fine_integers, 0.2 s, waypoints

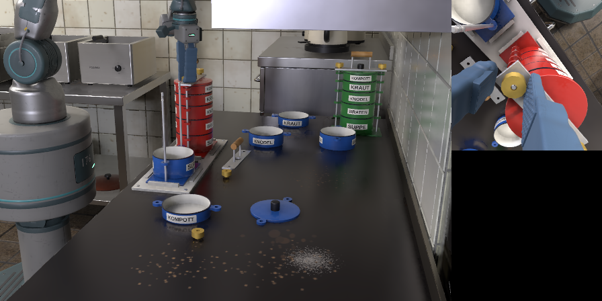R 471 2 239, -4 6 -100, -49 87 7, 33. Base. Camera 770 -1426 505, -12 94 -32, 99 13 0
47112,218,23884,7867,-30186,-990,3314,0,0,0

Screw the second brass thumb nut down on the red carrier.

46595,-258,23869,14157,-27649,-1035,3314,3,24,1
